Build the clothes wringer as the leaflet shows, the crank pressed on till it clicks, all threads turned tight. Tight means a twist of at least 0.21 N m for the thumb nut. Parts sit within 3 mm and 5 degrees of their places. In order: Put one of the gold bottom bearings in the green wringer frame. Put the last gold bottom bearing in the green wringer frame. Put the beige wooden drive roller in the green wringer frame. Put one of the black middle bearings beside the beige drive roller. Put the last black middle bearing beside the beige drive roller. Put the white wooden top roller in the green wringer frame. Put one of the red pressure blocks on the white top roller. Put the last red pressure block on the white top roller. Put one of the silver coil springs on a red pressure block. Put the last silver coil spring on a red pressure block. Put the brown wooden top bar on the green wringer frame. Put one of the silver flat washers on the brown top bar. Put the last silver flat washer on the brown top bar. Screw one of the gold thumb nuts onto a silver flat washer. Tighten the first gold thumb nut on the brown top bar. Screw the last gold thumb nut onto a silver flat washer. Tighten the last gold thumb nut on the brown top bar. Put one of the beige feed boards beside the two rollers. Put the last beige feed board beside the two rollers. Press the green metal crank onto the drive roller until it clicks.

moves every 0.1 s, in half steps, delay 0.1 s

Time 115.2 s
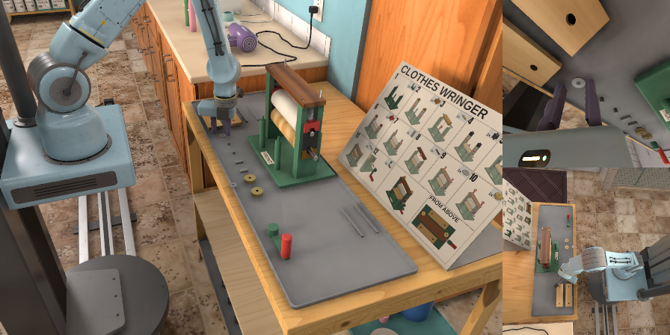C535 R486655512501600500598499481030e458527510

hold
R497502501
hold
hold
hold
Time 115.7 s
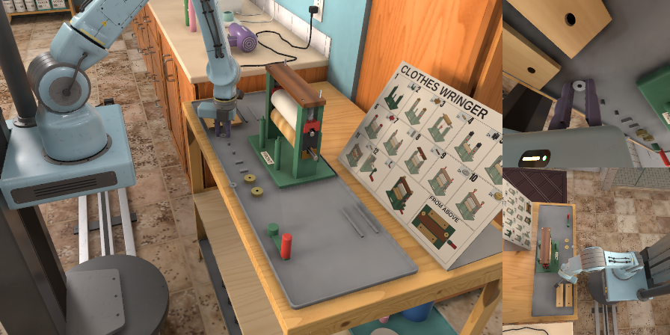C535 R486656512501600500598499481019e459528510

hold
R500480500500500500490
R503458499
R513432502e453458495
R528416505e445454492
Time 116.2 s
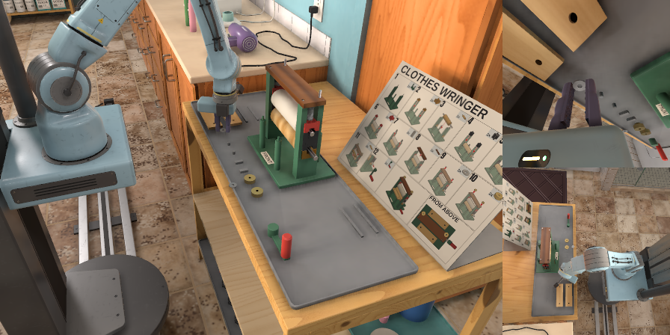C535 R486650512501600500598499481018e456525510

R538404504e445454492
R540402505e452460489
R541402504
R541402504
R543400505
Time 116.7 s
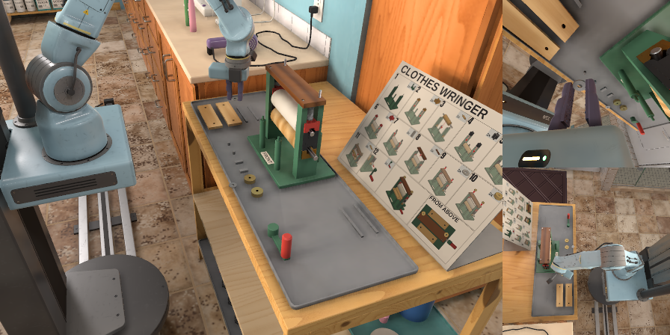C535 R497621514501600500598499481018e440512506

R543402505
R544402503
R547408503
R558426496
R570448489
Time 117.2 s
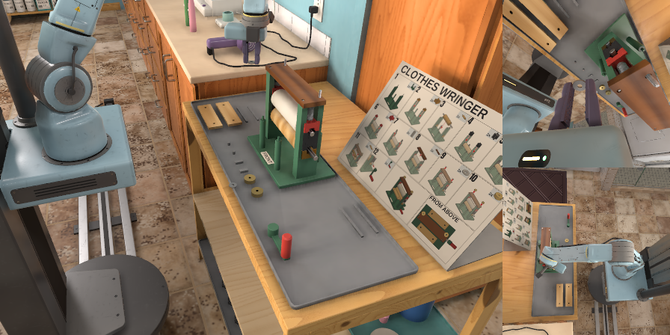C535 R508598514501600500598499481018e436508502

R583472481
R585490478
R568500481
R543500486
R519500493
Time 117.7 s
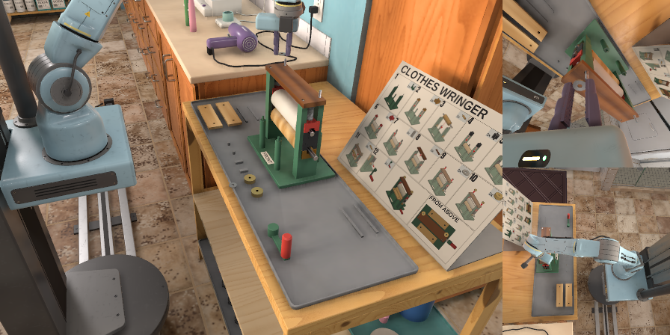C535 R527593510500600500598500481018e449515502

hold
hold
R500500500
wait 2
R500502500
R500506500503500499500
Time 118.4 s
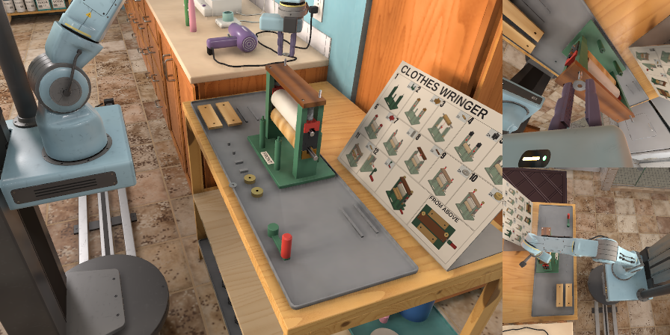C535 R528593509501600500598499481018e451517501

R500510500504500498500
R498510499
R499510502
R499510502
R500510500
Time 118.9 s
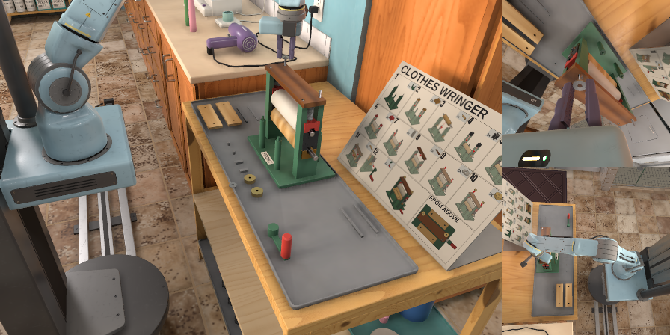C535 R528595509502600502598498481018e451517501

R500506500
R500504500
R500502500
hold
hold
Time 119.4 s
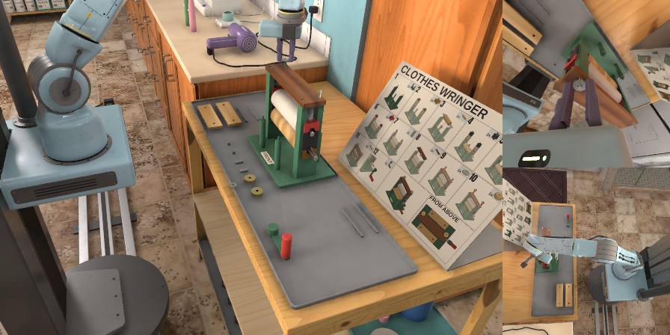C535 R528597509502600502598498481018e451517501

R500506500
R500510500
R500514500
R500512500
R500508500
hold
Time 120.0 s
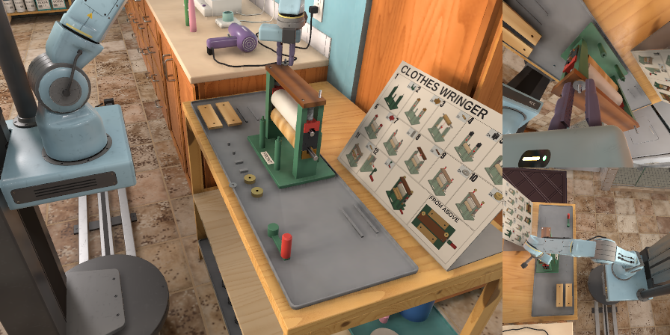C535 R528599509502600502598498481018e452518502

hold
R500500500500500500510
hold
hold
hold
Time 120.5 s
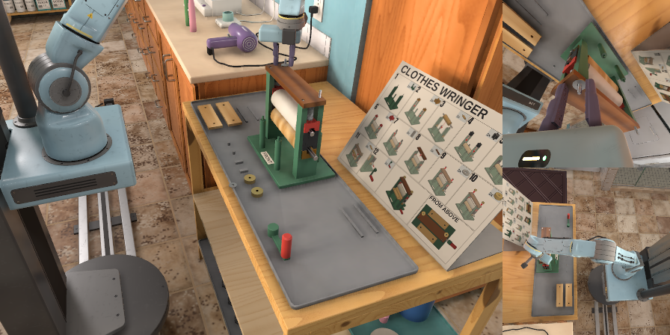C535 R528599509502600502598498481029e452518502

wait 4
R503494499
R501468496500498500500
R491446489500494500500
R461456471501486498500
R436482452500474500500
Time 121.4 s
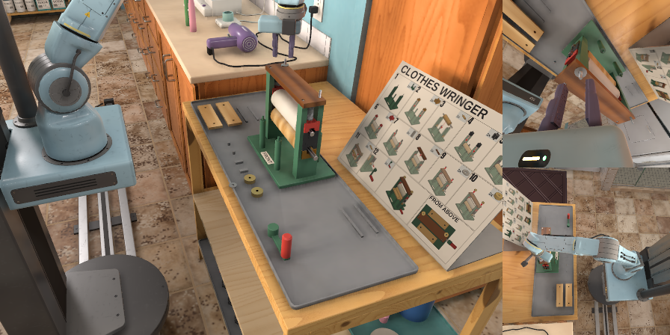C535 R527592507502600502599498485029e450516500

R428506442500468500500
R435524439499468502500
R449546439497468501500
R462564438497466501500
R469576438499466502500
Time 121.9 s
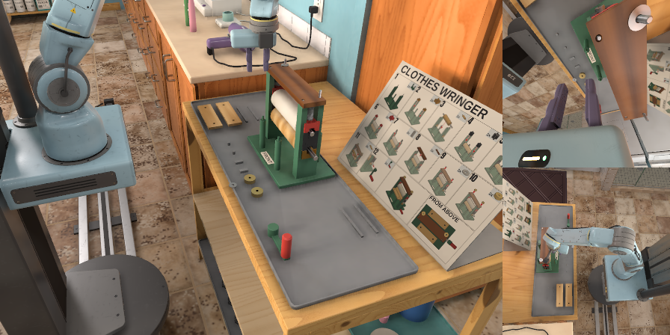C535 R510598491502600501599498514029e439506490

R475580437500468500500
R477580438500468500500
R476578440498466499500
R476580440497466501500
R474582439499468502500
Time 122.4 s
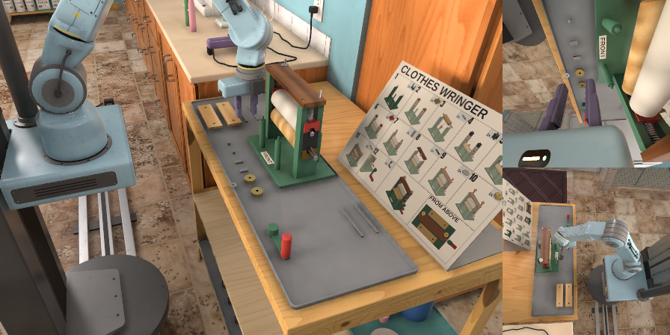C535 R503620475502600501589498545029e446509483

R476580440500468500500
R477580438498468499500
R477574441498468499500
R478568447500470500500
R484550460500480500500
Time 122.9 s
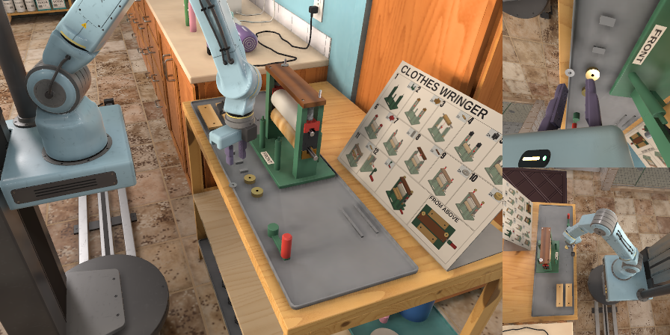C535 R497642458501600500572499570029e460517469

R491532477498488499500
R495514489
R498504496499498502500
hold
R499500502500500500500
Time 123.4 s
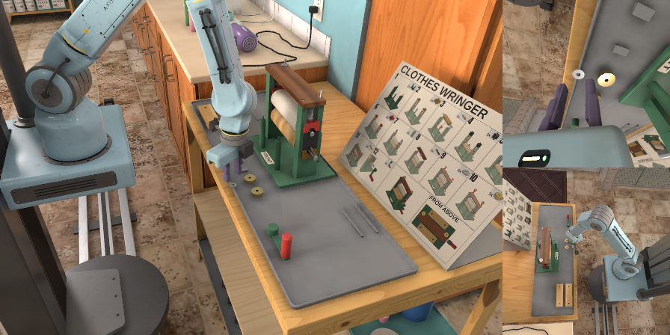C535 R495648453501600499565500576029e464521463

R500500500
hold
hold
hold
R500516500
R498532499
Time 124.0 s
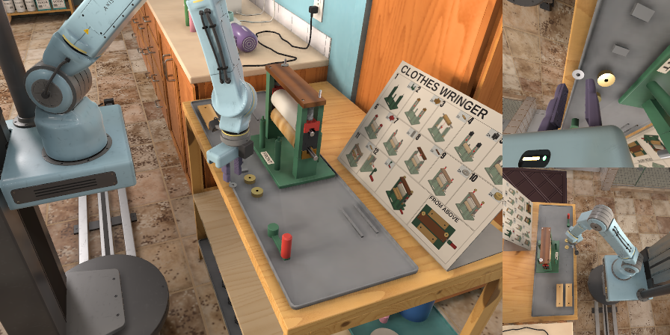C535 R495648453501600499566500575029e464521463

R498532499
R498520499
R498512499
R500508500500500500482
R498504499
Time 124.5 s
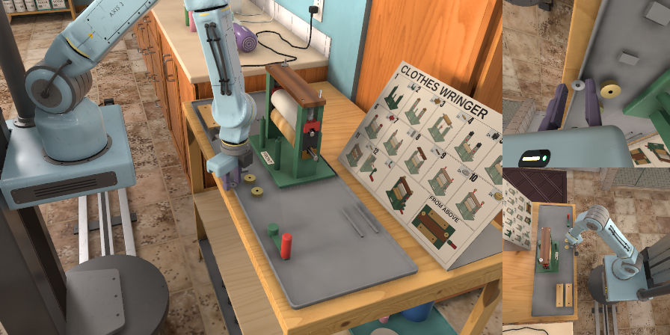C535 R494655453501600499566500575029e469526461

hold
hold
hold
hold
hold
R500480500
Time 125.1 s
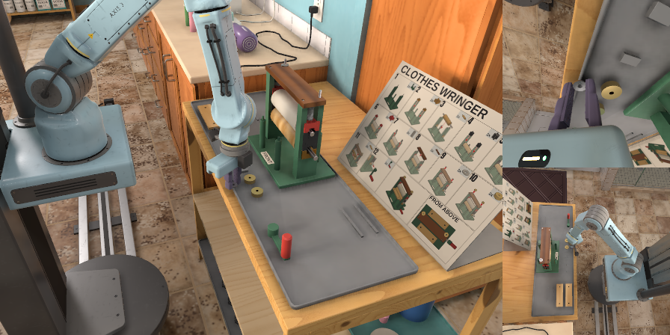C535 R494655453501600499566500576019e469526461

R504458501500496500500
R518436502501480503500
R534422506502462504500
R547412510503450502500
R552408509503444502500
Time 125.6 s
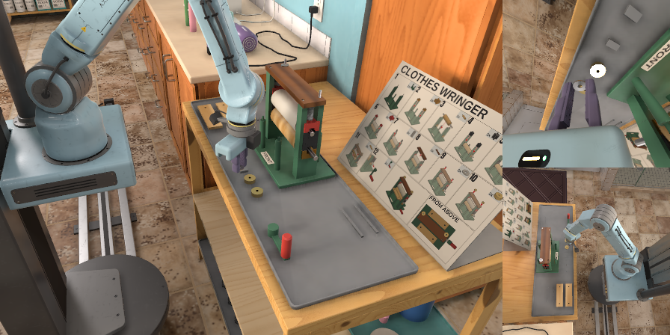C535 R499640454500600500550500587019e462519463

R555408508502442504500
R554410510502444504500
R553410512503442502500
R551412510503442502500
R552412509503444502500
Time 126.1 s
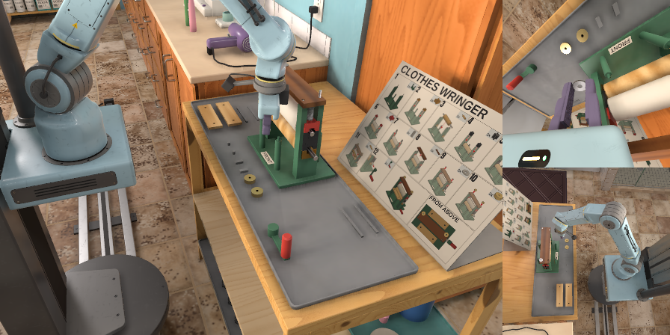C535 R513615457496600501497499600019e453512461

R554410510505444503500
R554414510505444503500
R557424512506444502500
R565454518506444502500
R572486522506446502500
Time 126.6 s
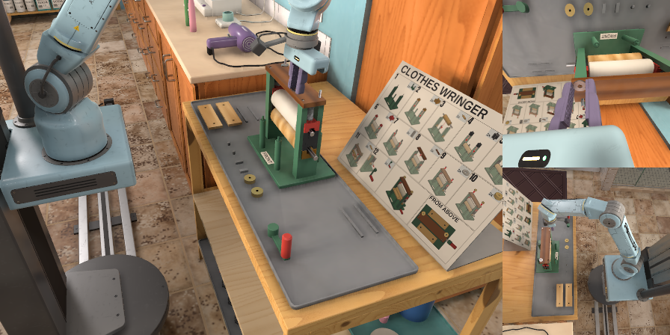C535 R528591460493600502447495584019e454513459

R563510521506458502500
R545516516504470501500
R523512509502484501500
R509506504
hold
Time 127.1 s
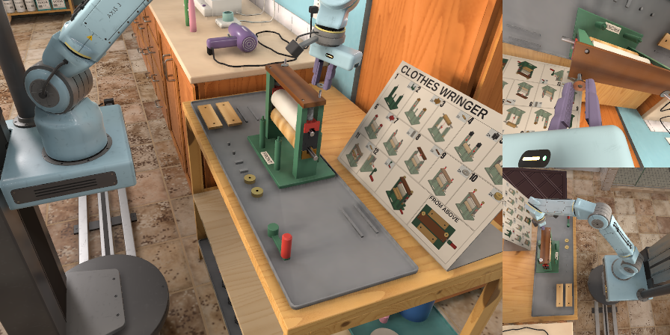C535 R541593464490600502425491565019e466523458

hold
R500502500499500497500
R500504500499500494500
R497506501498500492500
R500506500498500489500e484486492
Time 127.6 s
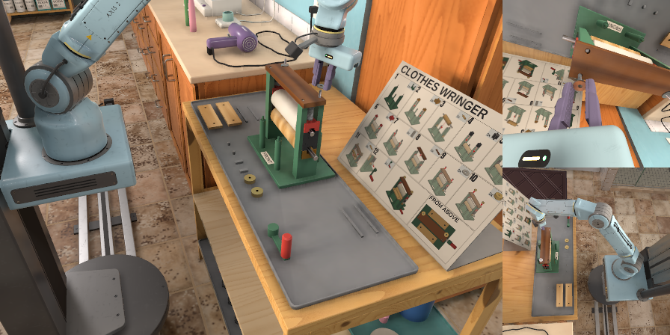C535 R540594464493600502424494565019e465523459

R500506500498502489500
R499510497498502492500
R500512500
R500510500
hold
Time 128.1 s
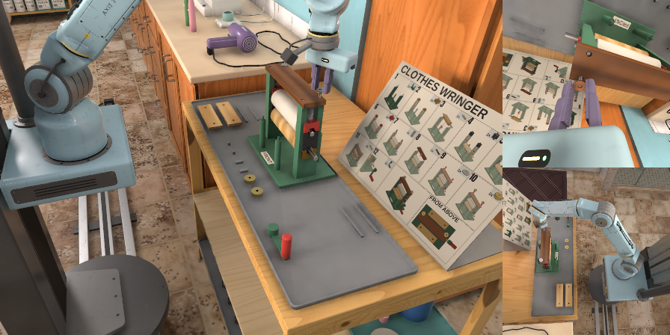C535 R540596464500600501425500566019e463520457

R500504500
hold
hold
hold
R500506500
R500510500
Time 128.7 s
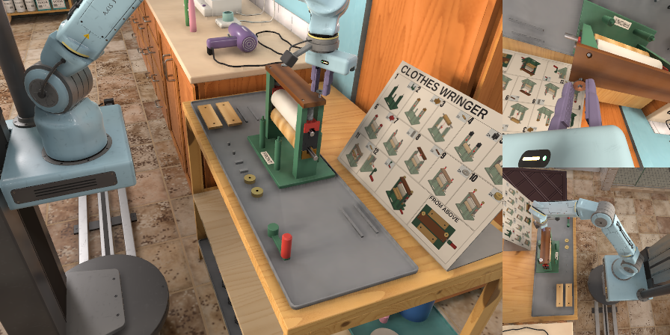C535 R540597464500600501425500566019e463521457

R500514500
R500512500
R500508500
hold
hold
